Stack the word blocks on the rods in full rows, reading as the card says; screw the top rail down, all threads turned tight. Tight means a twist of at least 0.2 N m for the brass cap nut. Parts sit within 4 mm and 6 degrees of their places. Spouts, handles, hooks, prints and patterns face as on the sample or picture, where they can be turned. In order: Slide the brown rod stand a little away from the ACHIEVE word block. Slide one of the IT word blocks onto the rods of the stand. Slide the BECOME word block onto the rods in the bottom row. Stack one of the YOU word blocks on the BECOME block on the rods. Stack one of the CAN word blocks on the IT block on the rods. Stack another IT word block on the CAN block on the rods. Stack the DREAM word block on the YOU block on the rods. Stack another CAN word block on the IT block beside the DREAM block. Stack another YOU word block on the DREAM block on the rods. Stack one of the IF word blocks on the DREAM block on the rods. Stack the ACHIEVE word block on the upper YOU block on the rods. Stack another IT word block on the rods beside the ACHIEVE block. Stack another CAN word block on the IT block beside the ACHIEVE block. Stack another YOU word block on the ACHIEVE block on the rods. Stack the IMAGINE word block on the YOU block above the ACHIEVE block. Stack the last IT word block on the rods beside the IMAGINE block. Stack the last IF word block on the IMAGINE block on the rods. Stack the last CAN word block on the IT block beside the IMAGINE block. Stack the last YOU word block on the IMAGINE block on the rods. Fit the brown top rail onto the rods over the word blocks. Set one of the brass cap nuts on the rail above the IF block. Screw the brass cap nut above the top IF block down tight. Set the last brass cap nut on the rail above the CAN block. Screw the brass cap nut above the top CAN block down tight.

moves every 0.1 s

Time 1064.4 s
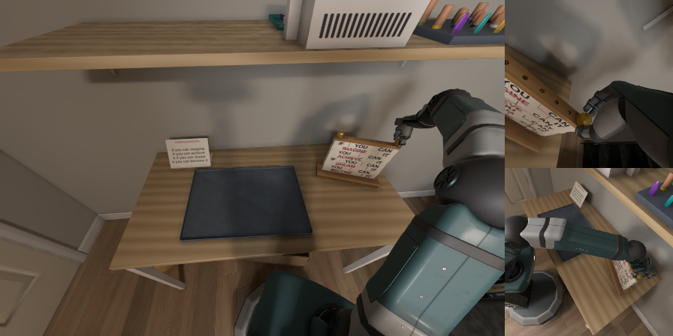C549 R646609378515599494538500593030t515524624i521570625m504569625e581551280 E526549

R501500500500500500500
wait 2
Rt500506500i500495500m501495500
Rt500511500i500489500m501489500
Rt500508500i500491500m500492500
R500500500t501507498i500498499m500501500
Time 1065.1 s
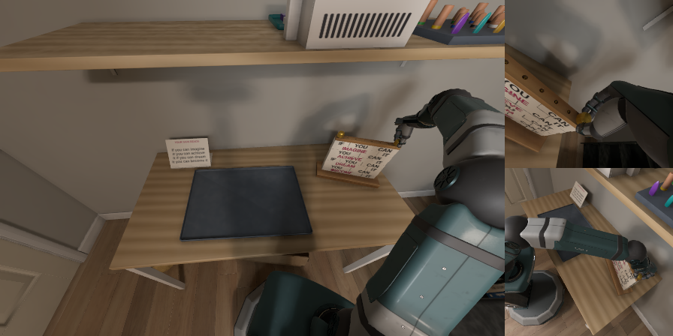C549 R647609378515599494538500593020t515528625i521564626m504562625e581551280 E526549

Rt502520492i500491495m500500497
Rt504532486i499483492m500495496
Rt504532485i499482492m500493496
Rt505533486i499478492m500491497
R500499501t505532486
hold
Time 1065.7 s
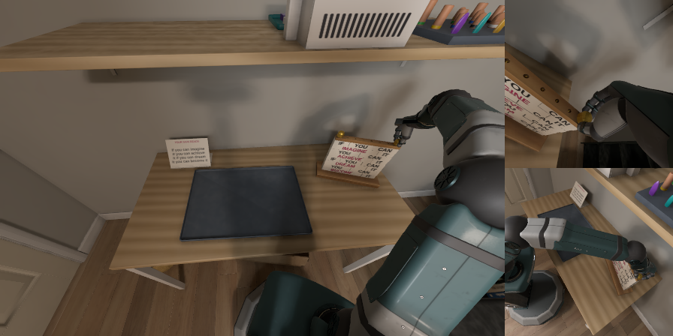C549 R646609377515599494538500593017t514531624i522564625m504562623e581551280 E526549

Rm501493498
hold
hold
R500499501501503502500
R500499501502507505500
R501499501503509506500
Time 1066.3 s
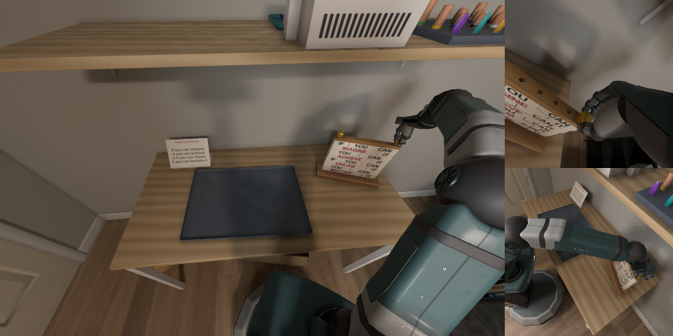C549 R646609377512599495542500591017t514531624i522563625m504561624e581551280 E526549

R501499501503510506500
R501499501503510506500
R501499501504510506500
R501499500504510506500t508533485
R501500500504510506500
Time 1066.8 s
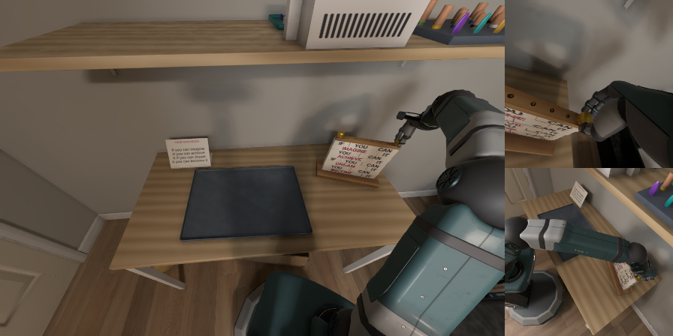C549 R647609377499600500558500581016t511531624i523563625m504562624e582551280 E526549

R501499500504510505500
R501499500505510505500t511533485
R501499500505510505500
R502499500504509505500t513533485m500492496
R502500500503506503500
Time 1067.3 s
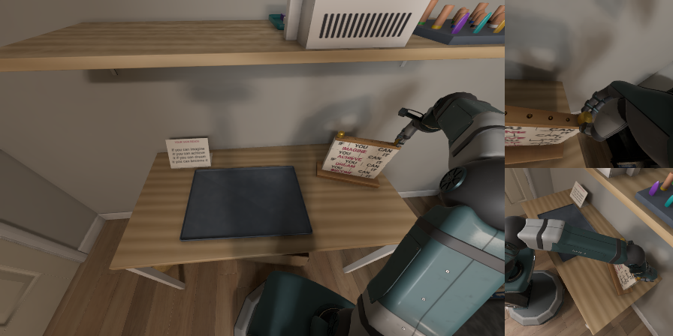C549 R647609377491599508570500571016t510532623i523562625m504563624e582550278 E526549

hold
R501499501
hold
Rt514533485i497479491m501491497
hold
R500500500500500500500
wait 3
Rt511528488i496481492m500492497
